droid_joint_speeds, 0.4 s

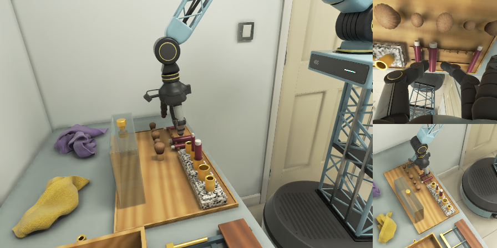R joints -11 50 0 93 -1 42 85, 747 125 79, -8 -3 -100, 29 -96 1, 25, tips 0 -25 176, 30 122 160, 0 23 178, -30 124 157. Torso joints 574. Base. Camera 697 876 417, 2 -92 -40, -100 -1 -4

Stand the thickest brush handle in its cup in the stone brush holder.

[-0.01, 0.03, 0.00, -0.02, 0.00, -0.01, 0.00, 0.83, 0.000, 0.000, 0.000, 0.000, 0.000, 0.000, 0.000, 0.000, 0.000, 0.000, 0.000, 0.000, 0.000, 0.000, 0.000, 0.000]
